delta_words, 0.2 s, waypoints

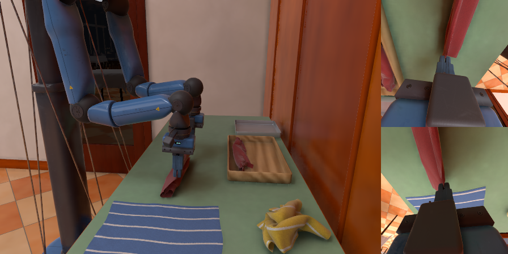R -44 391 797, -6 100 0, 99 6 -13, 3. L -5 383 1045, -7 100 1, -99 -7 13, 2. Base. Camera 468, 0 29 96, 100 1 0

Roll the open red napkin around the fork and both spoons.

R right 16 down 9 near 4 tipleft 2 close 3 L right 16 down 11 near 3 tipleft 1 close 2 B500500500
